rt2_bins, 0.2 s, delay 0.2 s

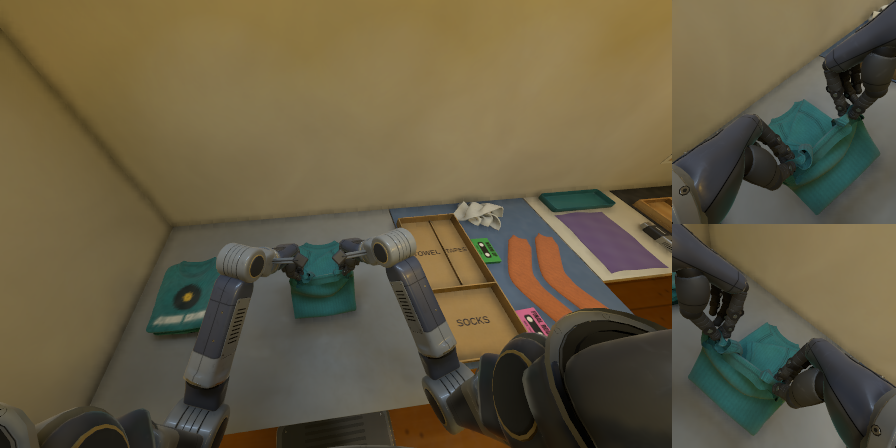R 430 -78 162, -13 21 -97, 97 22 -8, 0, tips 17 36 125, 22 50 126, 4 51 126, -12 44 120, -27 49 109. L 435 52 162, -13 -21 -97, -97 25 8, 0, tips 16 -33 123, 21 -47 124, 7 -46 125, -13 -47 121, -28 -48 109. Base. Camera 109 -11 741, 65 -9 -76, -14 -99 0

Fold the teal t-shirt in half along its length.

0 128 128 128 128 128 128 255 128 128 128 128 128 128 128 128 128 128 128 128 128 128 128 128 128 128 128 128 128 255 128 128 128 128 128 128 128 128 128 128 128 128 128 128 128 128 128 128
